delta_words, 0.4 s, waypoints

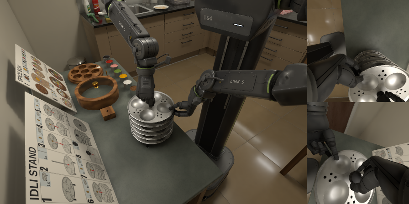R -21 441 504, 3 94 34, -6 34 -94, 18, tips 12 19 104, 13 61 106, 6 38 53, -8 35 48, -18 34 43. L 62 475 484, -88 37 30, -37 -93 6, 0, tips 13 -32 103, 20 -41 103, 5 -43 104, -8 -32 49, -18 -35 43. Base. Camera 632, -2 67 75, 100 2 0

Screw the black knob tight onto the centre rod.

R right 0 cw 62 tipleft 1 close 15t504514497i502484496m500500500r499501499l500501500 L up 1 tipaway 0t502474486i497509495m499511493r500499500l500501500 B500500500
